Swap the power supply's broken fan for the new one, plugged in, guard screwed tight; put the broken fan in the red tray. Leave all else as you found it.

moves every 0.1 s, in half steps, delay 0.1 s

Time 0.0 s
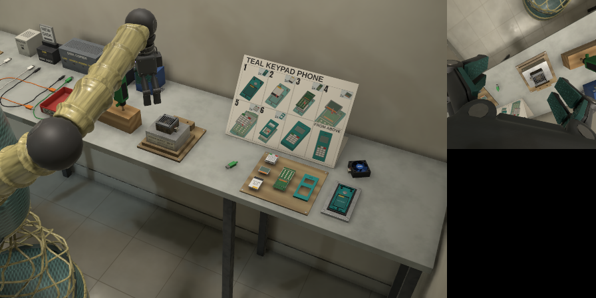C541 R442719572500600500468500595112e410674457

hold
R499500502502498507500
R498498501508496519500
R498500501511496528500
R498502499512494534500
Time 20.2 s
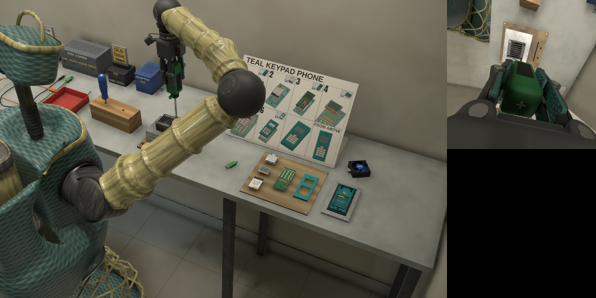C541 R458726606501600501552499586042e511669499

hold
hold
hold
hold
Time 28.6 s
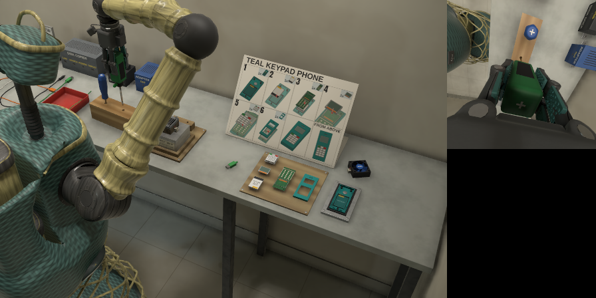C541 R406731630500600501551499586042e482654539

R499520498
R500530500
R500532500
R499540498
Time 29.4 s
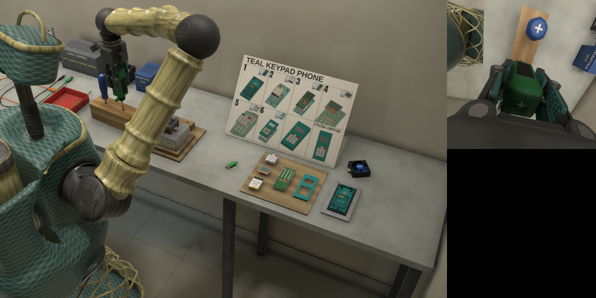C541 R406748630500600501551499586042e483656544

R501518498e500504506
R500502500
hold
hold
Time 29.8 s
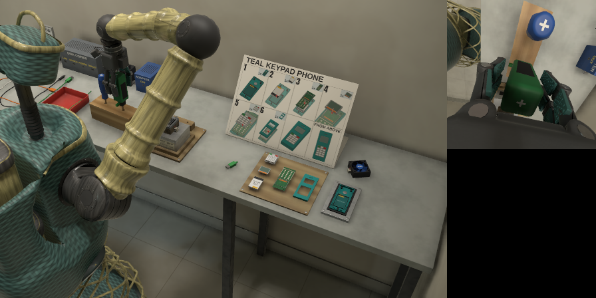C541 R406752630500600501551499586067e483657546

hold
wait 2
R500468500
R500434500
R499414498
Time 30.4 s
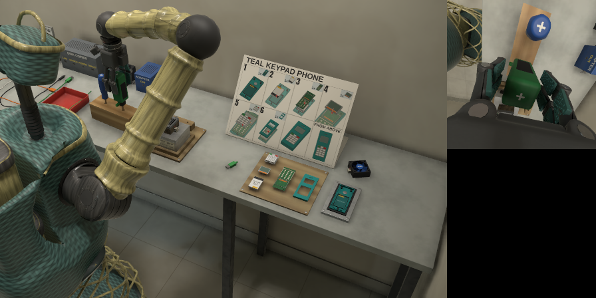C541 R406745630500600501552499586067e483656543

R497416495500500500482e490480468
R493438480505502497500
R486466457510502494460
R483490440515500491500e497480448
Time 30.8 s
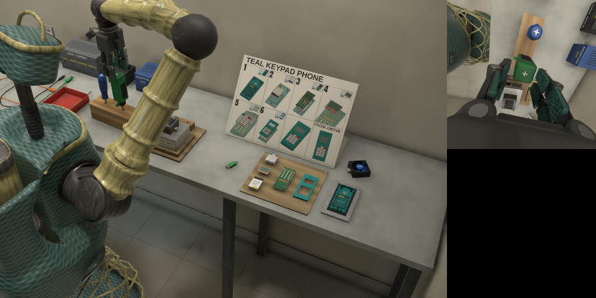C541 R405731625502600505552495585037e481651534

R482510435515500489472e513494460
R485536446518500488500e506496470
R489558462518500488496e489488479
R492582481517500490500e474484495
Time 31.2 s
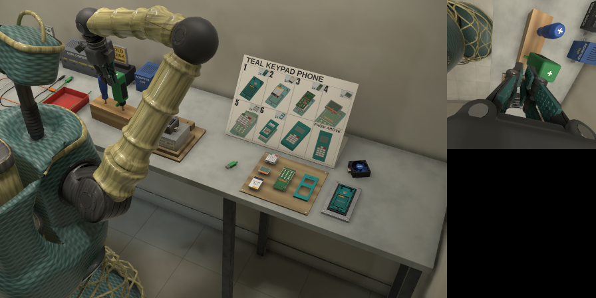C541 R402738614511598518551479583006e481649526

R499600498517500490494e465482516
R503604505515500491500e456482528
R505598505515500491500e448482532
R506578510512500493500e455488532
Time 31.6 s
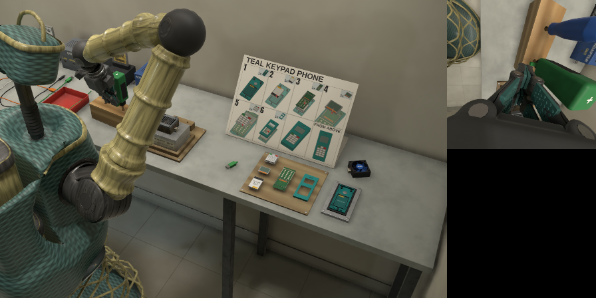C541 R402760614518594530549465580000e471645532

R511554515510500494500
R513528520
R513510522
R512500524
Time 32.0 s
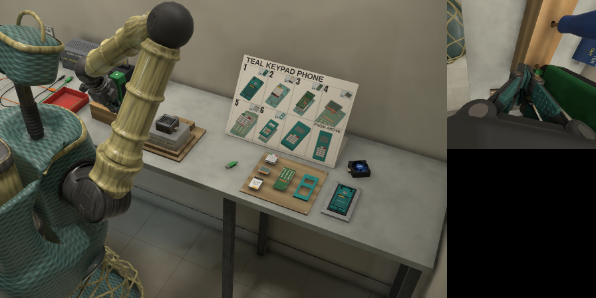C541 R404768618521592534548461578000e467645536

R511500520
R507500512
R503500505
hold
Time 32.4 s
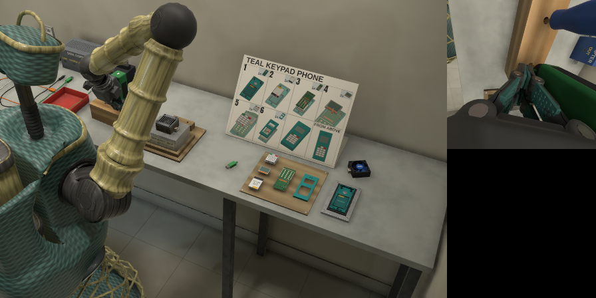C541 R406768621520592533548461578000e468646538

hold
R485492478
R475486454500500500510
R483482448498498501508
R505482456495498503520
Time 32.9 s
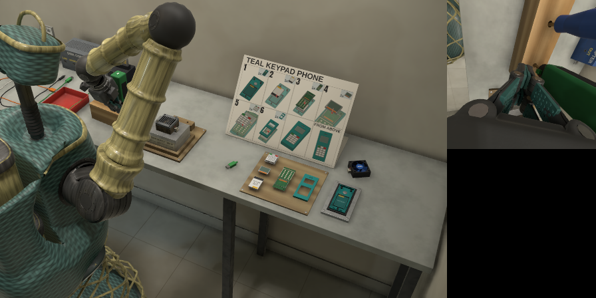C541 R403766616520592534548461578000e467644534

R542482472488498507500
R569480481483496510537
R588480488481496510500
R596480488481496510533
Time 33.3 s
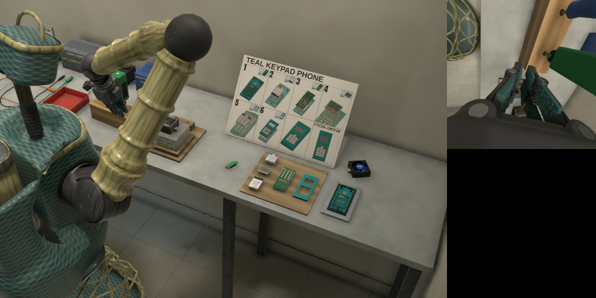C541 R413761608514596526548471583034e488653522

R596480488481496510500
R600486489479496509521
R600494489479496509500
R596498490481496510514
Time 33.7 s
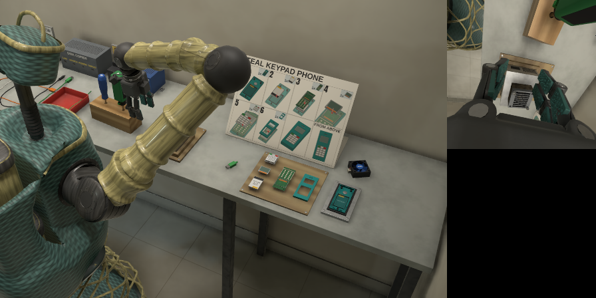C541 R435758605505599512547487588070e509668511

R579498492484496506500
R560500493486498505500
R532500498
hold
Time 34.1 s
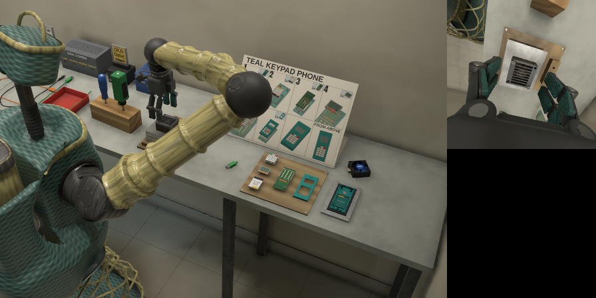C541 R451758603499600501545500589080e516676505

hold
hold
R499520502500500500497
R499540502
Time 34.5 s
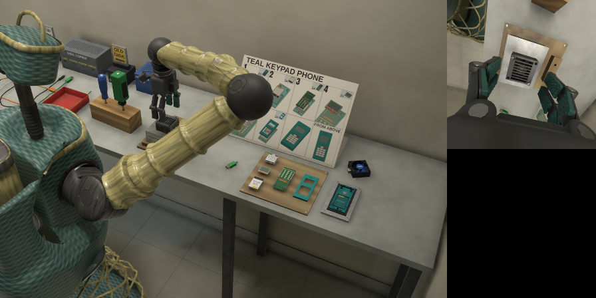C541 R451758603500600501545499589080e516676506

R499544502500500500495
R500536500
R498522499
hold
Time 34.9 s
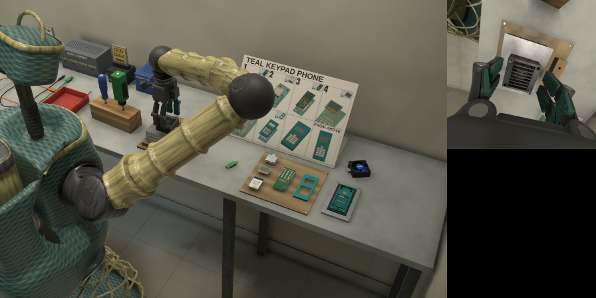C541 R451767603500600500545500589074e518678509

hold
R500498500500500500478
hold
hold
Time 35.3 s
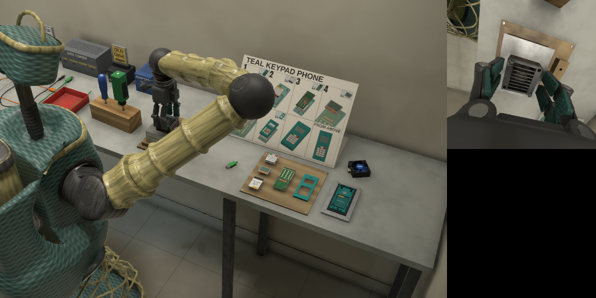C541 R451767604500600500545500589060e518678509

hold
hold
R500500500500500500491
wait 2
R500494500
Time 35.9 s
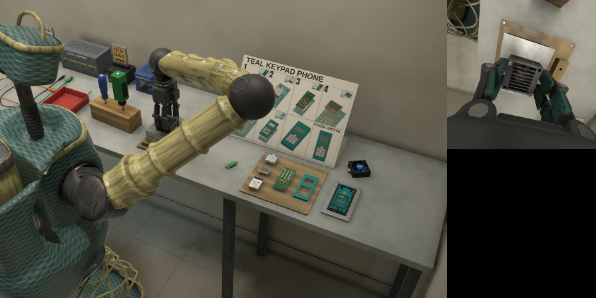C541 R451767604500600501545500589060e518678509

R500488500
R500486500
R498488501
R498494501
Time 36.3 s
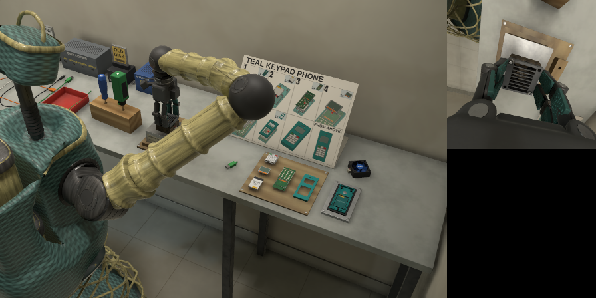C541 R451765604500600501545500589060e517677508

hold
hold
hold
hold
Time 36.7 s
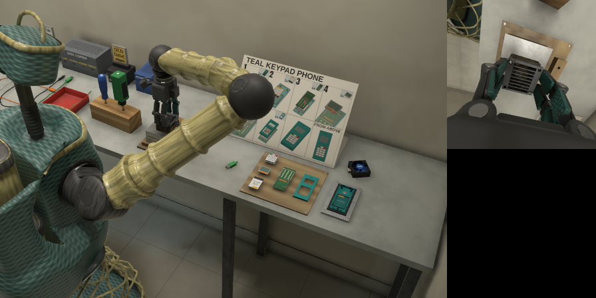C541 R451765604500600501545500589060e517677508

R500476500
R500454500
R501444498
R504448499
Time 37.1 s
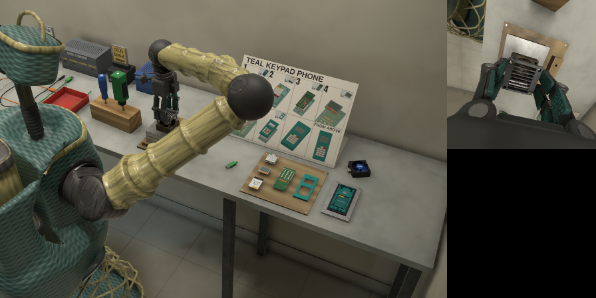C541 R451757603500600501545500589060e516676505

R523460491498496499500
R544474481500494500500
R570490469500494500500
R591502462501492498500
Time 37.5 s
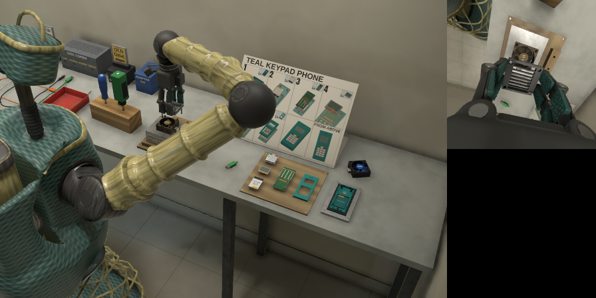C541 R458750600499600501542500591060e518677499

R597508459501490498500
R597508459498490499500
R600508458499490498500
R600508458499490498500
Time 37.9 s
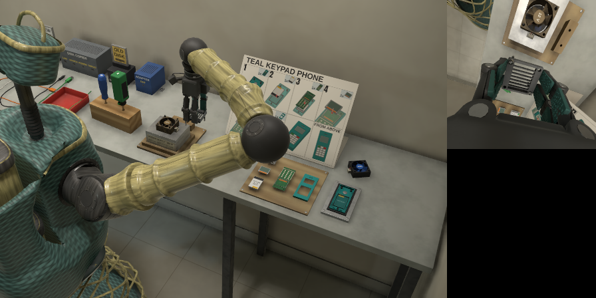C541 R482752590499600501535500594060e527693478

R600508458499490498500
R599508460501492498500
R599508460501492498500
R600508458499490498500
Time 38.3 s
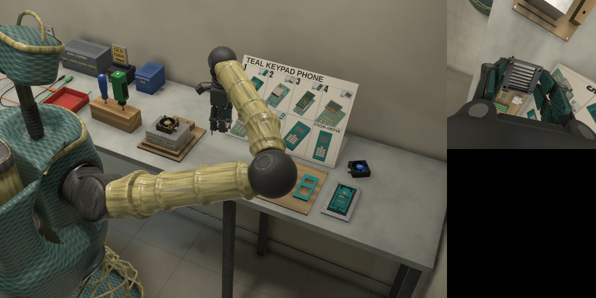C541 R505754580499600501528499596060e530707463

R600508458499490498500
R599508460499490498500
R599508460499490498500
R599508460499490498500
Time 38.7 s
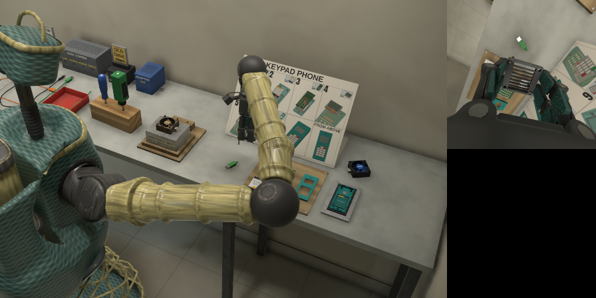C541 R526756571499600501521500598060e531719452

R599508460501490498500
R600506458501490498500
R600506458499490498500
R599506460499490498500
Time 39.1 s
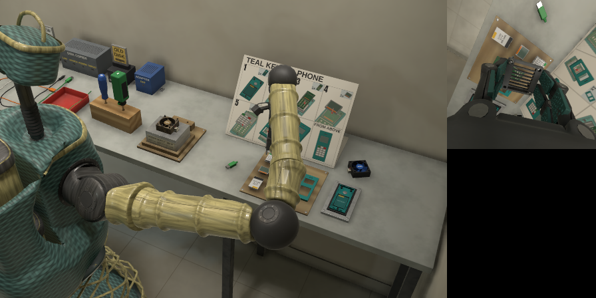C541 R549758561499600501513499599060e531728445

R599508460499492498500
R599508460499492498500
R601506460501490498500
R601506460501490496500
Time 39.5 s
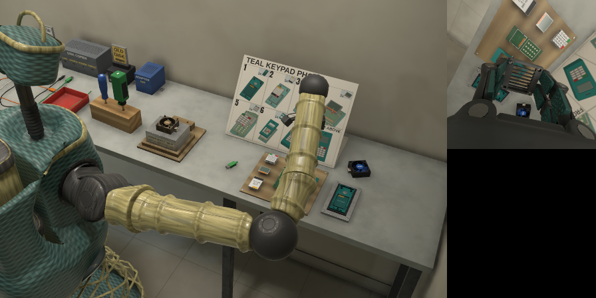C541 R571760552498600501506499600060e530732442

R602508465499490496500
R604512475499490498500
R603516494499490498500
R602518514499490496500
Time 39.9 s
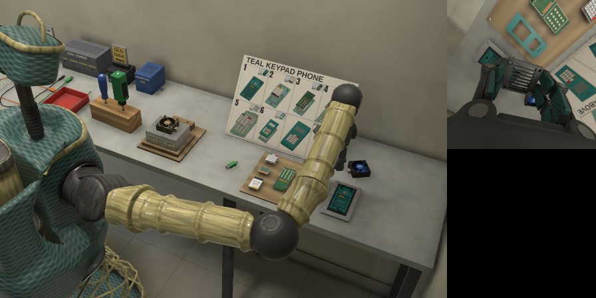C541 R593763546498600501498499600060e532731446

R593524539499492496500
R582528559499494496500e525472587
R569528576501494496500e523476595
R554526584501494496500
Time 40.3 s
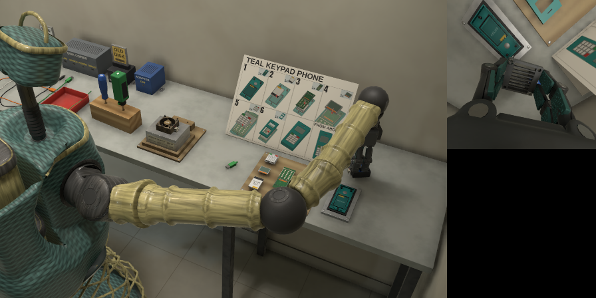C541 R613770555498600500493500600060e536723464

R542520577
R529516563501496496500
R513506538
R502500517
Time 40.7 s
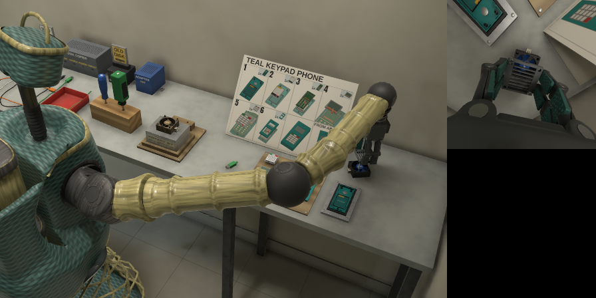C541 R620774568499600500490500600060e539720479

R498500506
hold
hold
R506504493
